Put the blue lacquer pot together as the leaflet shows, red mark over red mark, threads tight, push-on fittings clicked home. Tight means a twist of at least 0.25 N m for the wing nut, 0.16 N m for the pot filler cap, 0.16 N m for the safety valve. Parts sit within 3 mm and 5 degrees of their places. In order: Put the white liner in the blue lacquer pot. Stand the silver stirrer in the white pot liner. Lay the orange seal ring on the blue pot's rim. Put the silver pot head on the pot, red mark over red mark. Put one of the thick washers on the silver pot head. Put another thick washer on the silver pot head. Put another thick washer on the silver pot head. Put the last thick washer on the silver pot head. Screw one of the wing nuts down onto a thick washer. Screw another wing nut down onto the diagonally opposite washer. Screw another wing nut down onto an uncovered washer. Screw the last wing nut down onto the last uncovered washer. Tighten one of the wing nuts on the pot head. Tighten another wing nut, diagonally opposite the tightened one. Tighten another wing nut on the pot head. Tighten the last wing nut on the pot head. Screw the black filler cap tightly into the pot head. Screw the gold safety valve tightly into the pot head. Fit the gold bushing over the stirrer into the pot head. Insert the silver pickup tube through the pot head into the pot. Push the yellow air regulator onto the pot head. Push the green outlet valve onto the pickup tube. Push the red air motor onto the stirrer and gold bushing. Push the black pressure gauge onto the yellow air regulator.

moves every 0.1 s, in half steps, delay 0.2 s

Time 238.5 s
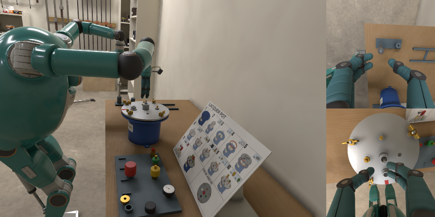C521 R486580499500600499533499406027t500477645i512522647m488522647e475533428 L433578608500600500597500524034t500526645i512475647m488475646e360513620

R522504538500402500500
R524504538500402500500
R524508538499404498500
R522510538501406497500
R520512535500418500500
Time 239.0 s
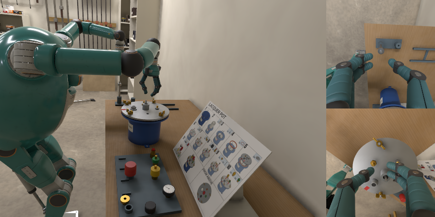C521 R492582510499600500595500468027t500477645i512522647m488522647e474533439 L433578608500600500597500524034t500526645i512475647m488475646e360513620

R519514531500434500500
R513518525500456500500
R510518517500474500500
R506512508502488499500
hold
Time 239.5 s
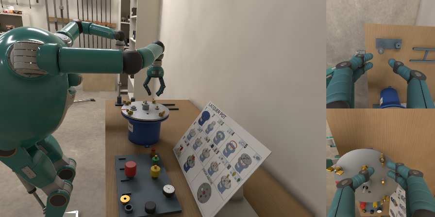C521 R496586518499600500596501527027t500477645i512522647m488522647e472534448 L433578608500600500597500524034t500526645i512475647m488475646e360513620

hold
hold
R500508500500506500500
R498516501500510500500
R498528501498510501500
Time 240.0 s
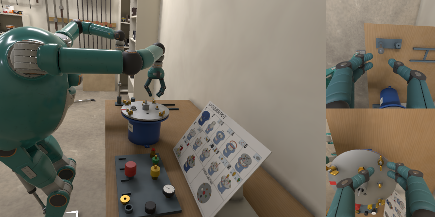C521 R497587519500600501595500530027t500477645i512522647m488522647e472535448 L433578608500600500597500524034t500526645i512475647m488475646e360513620

R500534500
R500534500500502500500
R500528500t500503500i500495500m500495500
R500518500t500504500
Ri500494500m500495500
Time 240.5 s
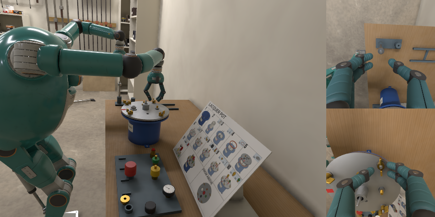C521 R497595519500600500597500524027t500477645i512522647m488522647e472539448 L433578608500600500597500524034t500526645i512475647m488475646e360513620

Rt500504501i500494500m500494500
Rt500504501i500494500m500495500
Rt500505500i500494500m500494500
Rt500506500i500499500m500494500
Rt500506500i500500499m500494500
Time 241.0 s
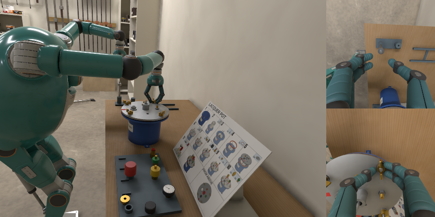C521 R497596519500600500597500524014t500483646i512514647m488514647e472539448 L433578608500600500597500524034t500526645i512475647m488475646e360513620

Rt500501500m500494500
Rt500507497i500492498m500495498
Rt500521489i500481492m500484492
Rt500532480i500473487m500476486
R500500500500504500500t500535477i500471485m500473484
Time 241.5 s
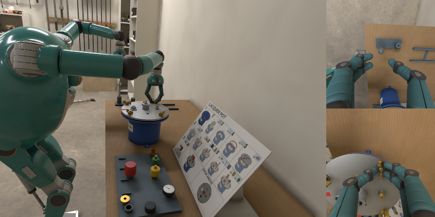C521 R497596519500600500597500524008t500486646i512514647m488510647e472539448 L433578608500600500597500524034t500526645i512475647m488475646e360513620

R498498501500524500500i500471485m500475486
R496498502500546500500t500533478
R496498502502570499500i500470484
R496498502502590499500
R497498503500598500500
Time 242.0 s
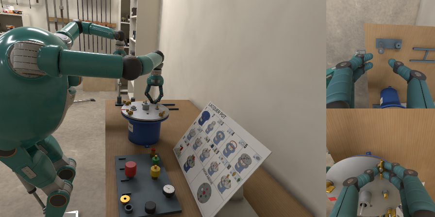C521 R496596519500600500600500500005t500488645i512513647m488508646e472539448 L433578608500600500597500524034t500526645i512475647m488475646e360513620

R497498503501598502500
R499498503501598502500
R500498504500600500500
R500498504500600500500
R502498504502598499500
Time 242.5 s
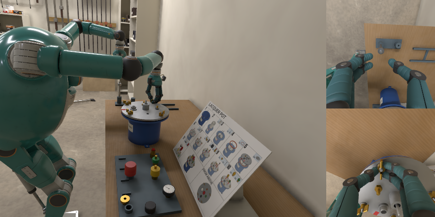C521 R496596519500600500562500422005t500488645i512513647m488508646e472540449 L433578608500600500597500524034t500526645i512475647m488475646e360513620

R502498504503594501500
R502498504503586501500
R503498503501564502500t500532479m500473484
R503498501500542500500
R503498501502540499500
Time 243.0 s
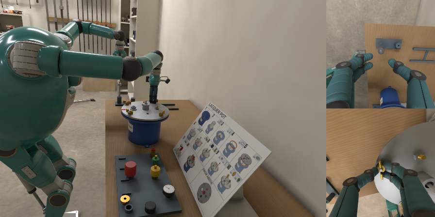C521 R496596520500600500484500401006t500488645i512513647m488510647e472541450 L433578608500600500597500524034t500526645i512475647m488475646e360513620

R503498501502548499500
R504498500503552501500e498510501
R504498500503552501500
R501498502503546501500i500471484m500468482
R499500503502538499500
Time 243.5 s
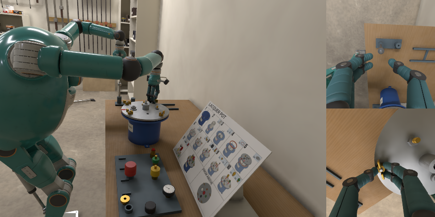C521 R497596520500600499448499415008t500488645i512513647m488514647e471542451 L433578608500600500597500524034t500526645i512475647m488475646e360513620

R497500503502524499500i500473485m500464480
hold
hold
R499498503502514499500
R500498500502526499500
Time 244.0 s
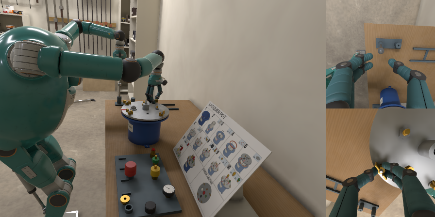C521 R497596520500600499431500428009t500487645i512511647m488516648e471542451 L433578608500600500597500524034t500526645i512475647m488475646e360513620

R500500500502532499500
R498500501502534499500i500475486m500462479
R498500501502524499500
Ri500483491m500460478
Ri500490495m500460477
